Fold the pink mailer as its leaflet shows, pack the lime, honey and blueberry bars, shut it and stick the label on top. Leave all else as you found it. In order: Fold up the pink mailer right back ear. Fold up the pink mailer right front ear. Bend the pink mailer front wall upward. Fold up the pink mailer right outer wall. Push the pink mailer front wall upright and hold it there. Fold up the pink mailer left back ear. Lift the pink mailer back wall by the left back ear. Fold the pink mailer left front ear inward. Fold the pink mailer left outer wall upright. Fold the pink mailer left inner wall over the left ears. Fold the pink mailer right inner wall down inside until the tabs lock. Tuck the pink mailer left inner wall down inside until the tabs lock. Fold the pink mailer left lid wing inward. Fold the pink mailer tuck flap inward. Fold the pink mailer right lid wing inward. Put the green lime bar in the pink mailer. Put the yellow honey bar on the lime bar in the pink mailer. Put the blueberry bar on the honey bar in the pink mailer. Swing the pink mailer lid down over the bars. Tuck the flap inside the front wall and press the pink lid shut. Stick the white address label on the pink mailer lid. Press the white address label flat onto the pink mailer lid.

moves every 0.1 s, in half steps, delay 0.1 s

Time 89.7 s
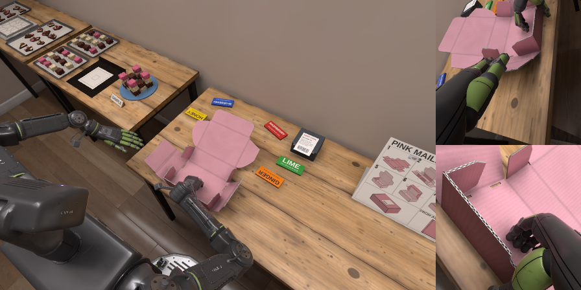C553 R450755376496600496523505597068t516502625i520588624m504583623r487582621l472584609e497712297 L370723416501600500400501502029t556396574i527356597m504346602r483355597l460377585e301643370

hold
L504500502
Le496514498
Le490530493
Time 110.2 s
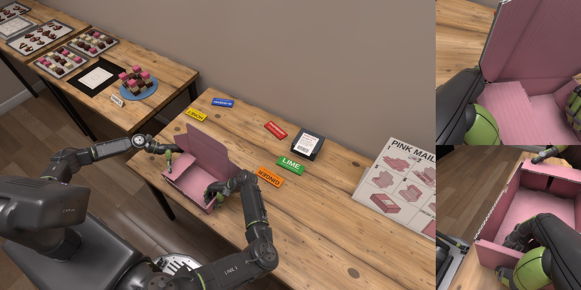C553 R474751359473586457422506562020t516530623i522563624m504567624r488569620l473568609e514697294 L440742407556550434430488430096t516527614i521380616m504380617r487379613l471383592e334696383

R502506492495500497500 Lt488496501
hold
Rt505535483
Lt488496501
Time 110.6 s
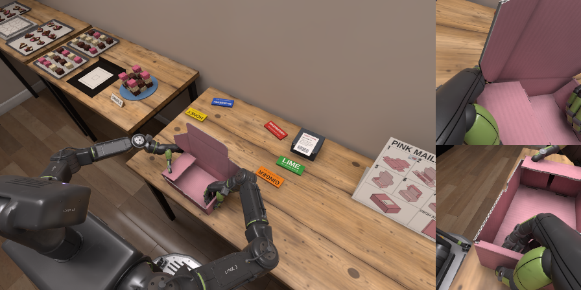C553 R474751359473586456422507562019t516530623i521563624m504567624r487568620l472567609e514696294 L440742407556550435430488430096t516527614i521380616m504380617r487379613l471383592e334696383

hold
Lt487496501i499501500
R502508492t506532485i499488496r500498500
R504514491500500504500t505526490i499492498m500494499r500499501 Lt488496501i500501499
R504520491506502510500t505522492i499494499m500495499l499498500
R504526491508502511500t504519493i499496499m500496500
R504530491508500511500t500516495i499495499r500498500l500498500e496514489
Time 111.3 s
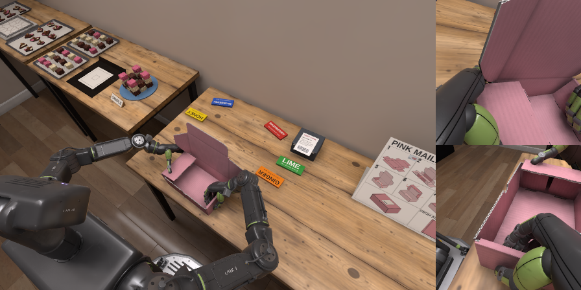C553 R474752359469586459422501562020t517530623i521563624m504567624r487569621l473567609e514697293 L440742407556550435430488430096t516527614i521381615m504380617r487379613l471383592e334695383

Rt499514496i499495499m500497500
Rt498512497i499495499 Li500499501
R503526490497504501500i500496499m500498499
R503526490496504503500t498511497
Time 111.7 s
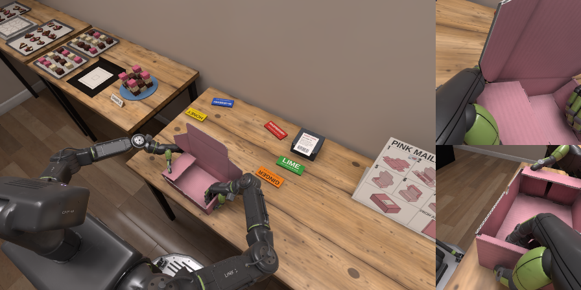C553 R474752359466587464421495561020t519530623i521565624m504567624r488568621l473566610e514698292 L440742406556550434430487430096t516526615i521380615m504380617r487379613l471383592e334696383

Li501501500
Rt498511497m500498500 Li501501500
Ri499497499 Lt489496501
Rt498510497
R503526490
R503530490
R503536490
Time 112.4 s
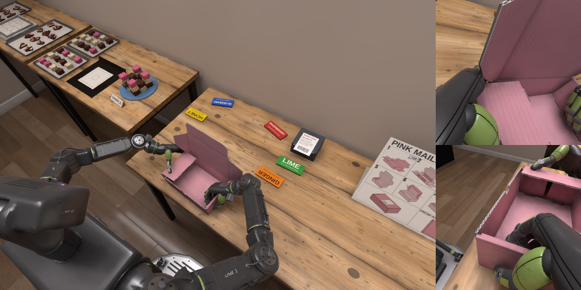C553 R474753359466587464421494561021t519530623i521565624m504567624r488568621l473566610e514698292 L440742406556550435430488430096t516526614i521380615m504380617r487379613l471383592e334696383

hold
hold
Lt490497501i500500501
hold
hold
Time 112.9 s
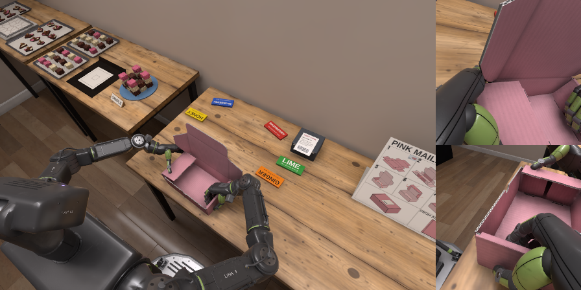C553 R474753360467588466421494561022t519529623i521565624m504567625r488568621l473566610e514698291 L440741406556550434430488430096t516526615i521379615m504380617r487379613l471383592e334696383

Li499502501
Lt490497501
Li500502500
R501532489488502506500t497514496i500494499m500497499r500498500
R501528489485502499500t499526491i500488497m500493498r500496499 Lt491497501
R501522489480504495500t500535485i499483495m500491497r500495499l499498499
R500518491479504492500i499483494
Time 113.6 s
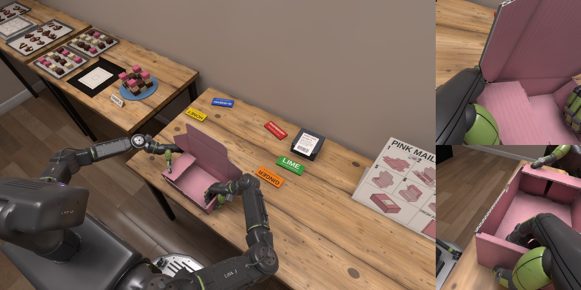C553 R474753360469588465421496561021t519530623i521565624m504567624r488568622l473566610e514698292 L440741406557550435430488430096t516526615i521381615m504380617r487379613l471383592e334696383

R498514490480502490500t501536484i499482494m500489497r500495499 Lt490497501
R500514491484500492500t502536483 Lt490497501
hold
hold
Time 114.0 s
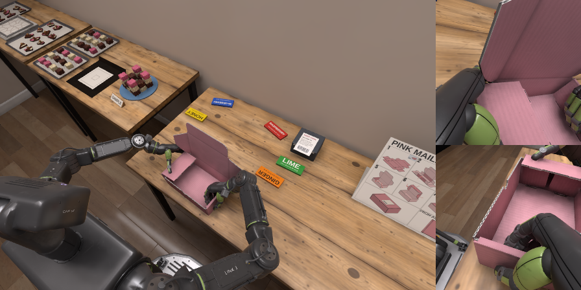C553 R474753359474587459422506563019t517530624i521563624m504566624r488568621l473566609e514696294 L440742407557550435430488430096t516527615i521381615m504380617r487379613l471383592e334696383

hold
hold
R503518490497500507500t502529487i499488496m501493498r500498500 Li500499500
R503522490502500514500t501524490i500491497m501495498
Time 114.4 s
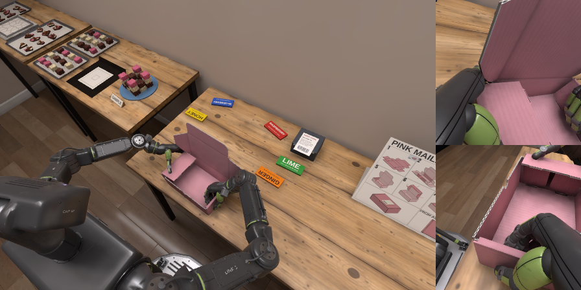C553 R474753359474587458422507562018t517531624i521562624m504565624r488567621l473565609e514696294 L440742407557550435430488430096t516527615i521381615m504380617r487379613l471383592e334696383

R503526490504502515500t500521493i500493498m500496499 Lt489497501
R503530488503504517500t500518494i500494498m500497499
R503530488t499517495i499495499m500498500
Rt498516495i499496499
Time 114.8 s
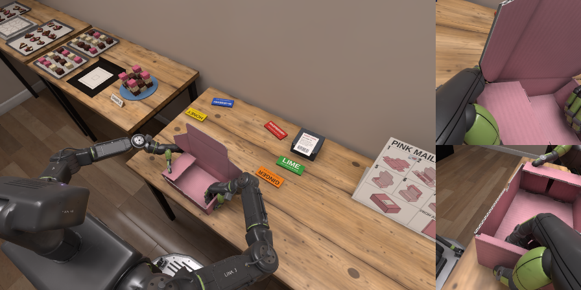C553 R474753360469588464421497561018t519529624i521562624m504564624r488566621l472564609e514698292 L440741407557550435430488430096t516526615i521380615m504380617r487379613l471383592e334696383

R503530488493506510500t498515496i500497499m500499500 Li500501501
Rt497514496
hold
Rt497513497i500497500 Lt489497500
hold
Lt488497500
Li500502500
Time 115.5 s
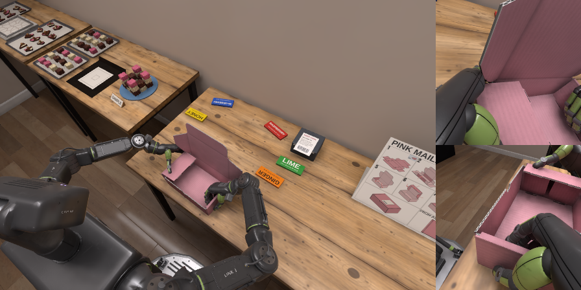C553 R474753360469588465420496560019t519529624i521562624m504564624r488566621l472564609e514698292 L440741407557550435430488430096t516526614i521380616m504380617r487379613l471383592e334696383

R503532488t497513496
R503536488
Ri499498499 Lt489498501
Lt490498501
hold
Rt497513497 Li501500500
hold
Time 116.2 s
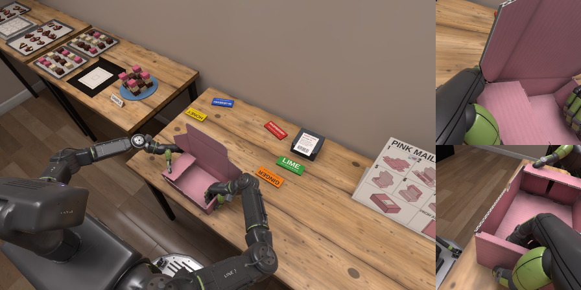C553 R474753360470589466420496560020t519528624i520563624m504564624r488565621l472564609e514698292 L440741406557550435430488430096t516526615i521381615m504380617r487379613l471383592e334696383

hold
R502530487484506506500t498523493i500492498m500497499r500499500 Lt489498500
R502524487480508499500t500535485i500486495m500493498r500498500l501499500 Li500500501
R501518489478506496500t501537483i500484494m500492497
R501514489478506494500t502538482i499482494m500490497
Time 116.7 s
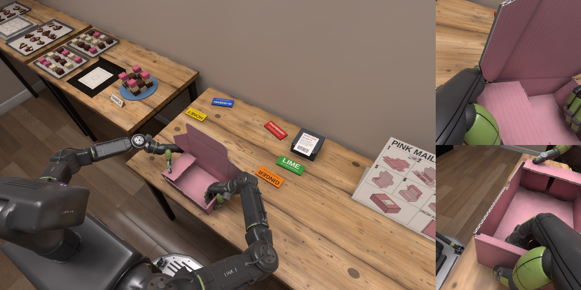C553 R474753360473589462421502561018t518530624i521562624m504564624r488567620l472564609e514697293 L440741407556550434430488430096t516527615i522380615m504380617r487379613l471383592e334696383

R501514489t502538482
R501514489 Lt488497500
hold
Li499500500
hold
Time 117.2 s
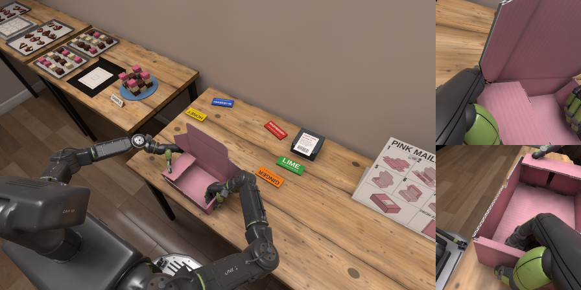C553 R474753359475588459422507563016t517531624i520561625m504564625r488566620l472564609e514696294 L440742407557550435430488430096t516527614i521380616m504380617r487379613l471383592e334696383

R500514491490500502500
Lt488497500
hold
Li500501500
R500516491493502505500t503533485i500486494m501492497r499498500l500499500
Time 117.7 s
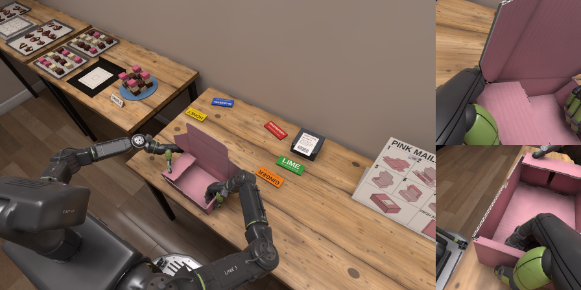C553 R474753359475588459422507562016t517531624i520561624m504564625r488566620l472564609e514696294 L440741407557550435430488430096t515527614i521380616m504380617r487379613l471383592e334696383

R501520489497500512500t502527489i500489496m501494498r499499500
R503524490501500516500t501523491i500492497m500495498l501500500 Lt488497501i501500500
R503528488502502519500t500520493i500493498m500496499l501500500
R503532488500504518500t499519494i500494498m500497499r500500501
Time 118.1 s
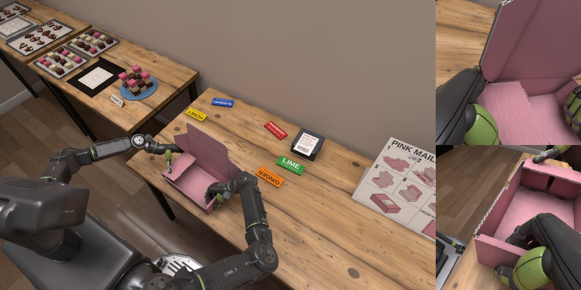C553 R474753360472588462421502561016t518530624i520561624m504563624r488565620l472563609e514697293 L440741407557550435430487430096t515526614i521380615m504380617r487379613l471383592e334696383

Rt499518494i500495498m500498499
Rt498517495i500496499 Lt488498500
Rt498516495
Ri500497499m500499500
hold
Rt497515496
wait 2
R503534488
R503536488489506513500
R504538487
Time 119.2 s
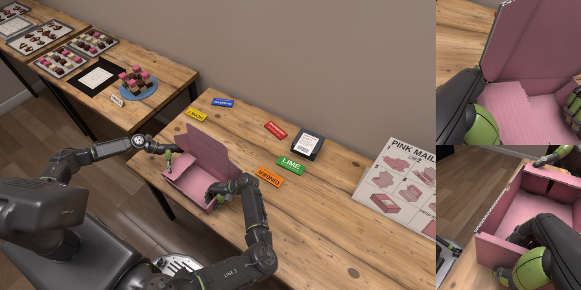C553 R474753360470589465420497560018t519529624i521561624m504562624r488564621l472563609e514698292 L440741406557550435430487430096t515526615i521380615m504380617r487379613l471383592e334696383

hold
Li500501500
hold
Rt497515496
Lt488499499
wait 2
R502530487484508506500t498525492i500492498m500497499r500499500
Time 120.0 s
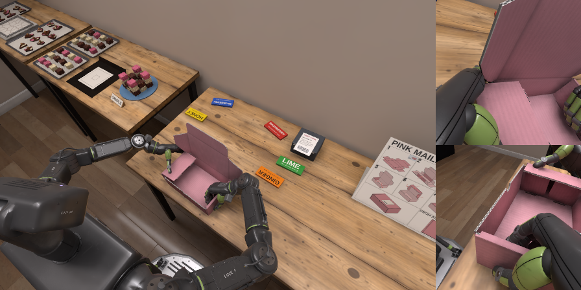C553 R474753360470589466420496560018t519529624i521561624m504562624r488564621l472563609e514698292 L440741406557550435430488430096t515526615i521381615m504380617r487379613l471383592e334696383

R502524487480508499500t500537484i499486495m501493497r500497500e498498508 Li500500501
R501518489477506498500t501539482i499484494m501492497r500497499l501499500
R499512488479506497500t502539481i499483493m501491496
R498512490485506499500
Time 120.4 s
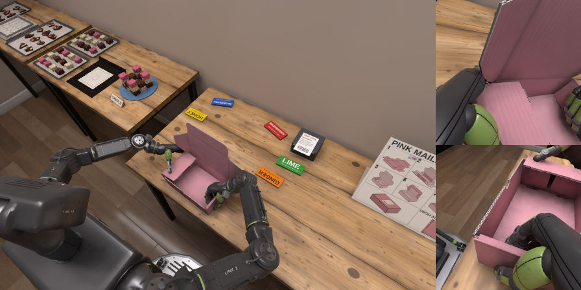C553 R474753359475588460421505561016t517531624i520561624m504563624r488565620l473563609e515696294 L440741407557550435430488430096t515527614i521380616m504380617r487379613l471383592e334696383

Rt503538481m500490496l500499500
R500512491489502504500i500483493r500498500
Lt489498500
hold
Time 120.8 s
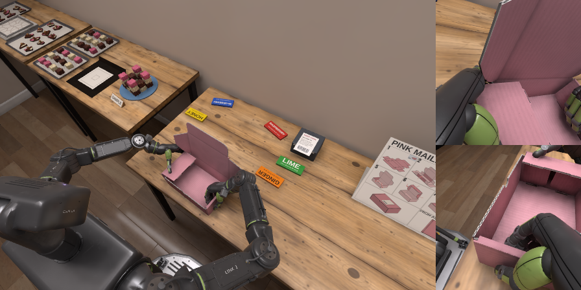C553 R474753359476588458422508562015t517531624i521560624m504563624r488564620l472563609e515695294 L440741407557550435430488430096t515527614i521380616m504380617r487379613l471383592e334696383

hold
R500518491497502512500t503532486i499487495m500492497r500499500
R501522489500500518500t502527489i499489496m500493498r499500501 Lt490498500
R503526490502502519500t501524491i499492497m500495498 Li500501500
R503530488501504521500t500521493i500493498m501496499
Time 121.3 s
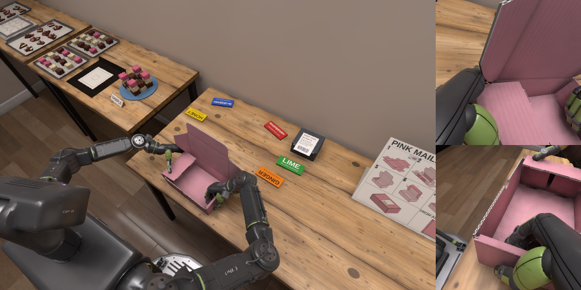C553 R474753359474588461421503561015t518531624i521560624m504562624r488564620l472562609e515696293 L440741407557550435430488430096t515527614i521380616m504380617r487379613l471383592e334696383

R503532488498506519500t499520493i500494498m501497499 Lt491499500
R503532488493506514500t498519494i500495499r500500501
Rt498518494m500498499
Rt498517495i500496499 Lt491499500
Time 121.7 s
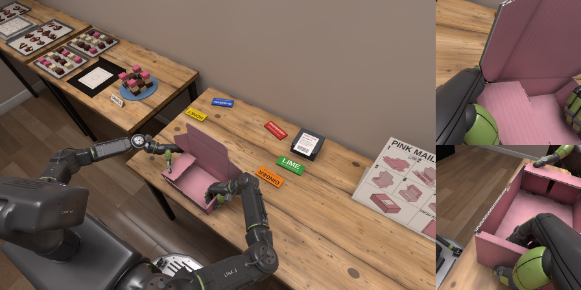C553 R474753360471589465420497559015t519530624i521560624m505561624r488564621l472562609e514698292 L440741407557550435430488430096t516527614i521381615m504380617r487379613l471383592e334696383

Rm500499500r500499500
Lt492499501
hold
Rt497516495 Lt492499500i500500499
Lt491499500
R502534487i499497499 Li500499500
R502536487 Lt490499500
Li500500501
Ri500497499
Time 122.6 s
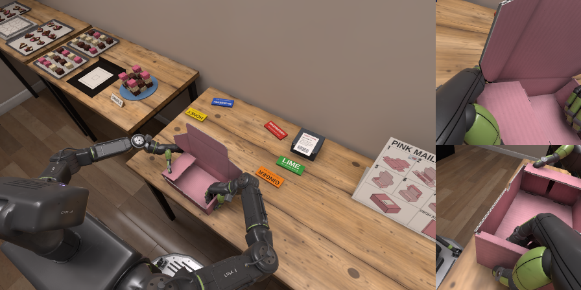C553 R474753360470589466420496560016t519529624i520559624m505561625r488563621l472562609e514698292 L440741407557550435430488430096t516527615i521379615m504380617r487379613l471383592e334696383

hold
Lt490499499
hold
R502536486 Lt489499499
Rt497516496 Li500501501
hold
R502536486488508512500t498520494i500495498m500498499
R502528487483508507500t500532487i500489495m500495497r500498500 Li500502500
R502520487479508501500t501540481i499484493m500493496r500497499l501499500
R499512488479508499500t501540481
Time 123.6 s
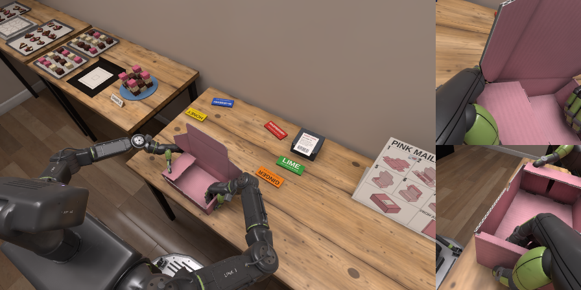C553 R474753360472589464420499560015t519529624i521559624m504560624r488563621l472562609e514697293 L440741407557550435430488430096t515527614i521380616m504380617r487379613l471383592e334696383

R498506490479508497500m500492497
R498506490 Li501500500
Rl500499500
R499506493 Li501499500
